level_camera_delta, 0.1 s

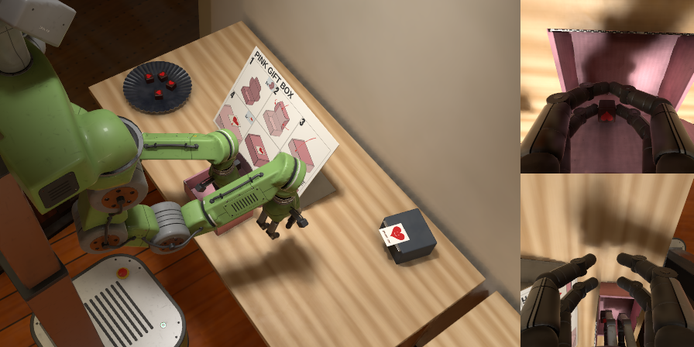R 122 1401 778, 0 100 0, -76 0 -65, 26, tips 18 -21 147, 18 21 147, -18 21 147, -18 -21 147. L -13 1471 915, 9 99 7, -57 0 82, 0, tips 18 8 142, 18 -4 140, -18 -18 145, -18 18 145. Base. Camera 1547, 4 83 56, 100 -5 0

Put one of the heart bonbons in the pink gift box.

R500500500500500500499t500500500i500500500m500500500r500500500 L499529501500500499502t500506503i500492504m500508498r500492498 B500500500
